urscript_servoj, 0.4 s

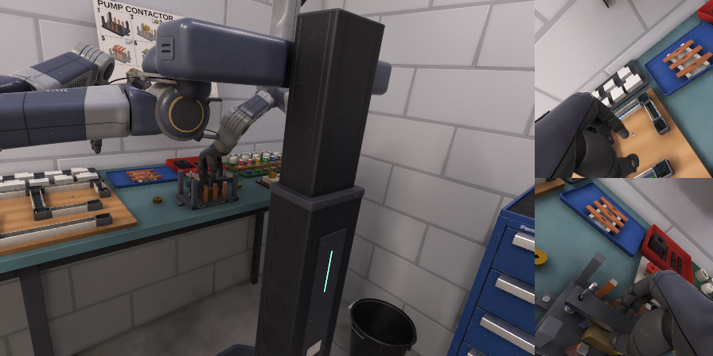R joints 7 94 -105 126 52 -94 122, 333 -5 66, 1 1 -100, 100 0 1, 18, tips 15 29 124, 24 62 125, 6 63 125, -10 43 56, -22 42 51. L joints 88 88 -69 127 77 -79 40, 395 295 183, 1 0 -100, -100 -1 -1, 11, tips 15 -28 124, 15 -66 126, 7 -43 74, -10 -40 66, -22 -39 60. Torso joints 540. Base. Camera -472 450 390, 71 -63 -31, -63 -77 9
servoj([0.1277, 1.6442, -1.8373, 2.1994, 0.9060, -1.6481, 2.1324]) # right
rq_move(206) # right
set_thumb([0.015, 0.029, 0.124]) # right
set_index([0.024, 0.062, 0.125]) # right
set_middle([0.006, 0.063, 0.125]) # right
set_ring([-0.010, 0.043, 0.056]) # right
set_little([-0.022, 0.042, 0.051]) # right
servoj([1.5324, 1.5432, -1.2083, 2.2178, 1.3489, -1.3722, 0.6949]) # left
rq_move(225) # left
set_thumb([0.015, -0.028, 0.124]) # left
set_index([0.015, -0.066, 0.126]) # left
set_middle([0.007, -0.043, 0.074]) # left
set_ring([-0.010, -0.040, 0.066]) # left
set_little([-0.022, -0.039, 0.060]) # left
set_torso([0.540])
set_base([0.000, 0.000, 0.0000])

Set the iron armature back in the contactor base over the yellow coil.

servoj([0.1294, 1.6449, -1.8357, 2.2003, 0.9070, -1.6485, 2.1312]) # right
rq_move(203) # right
set_thumb([0.015, 0.028, 0.124]) # right
set_index([0.023, 0.064, 0.126]) # right
set_middle([0.006, 0.065, 0.125]) # right
set_index([0.016, -0.066, 0.125]) # left
set_middle([0.006, -0.043, 0.075]) # left
set_ring([-0.010, -0.040, 0.067]) # left
set_little([-0.021, -0.039, 0.060]) # left
set_base([0.000, 0.000, -0.0003])
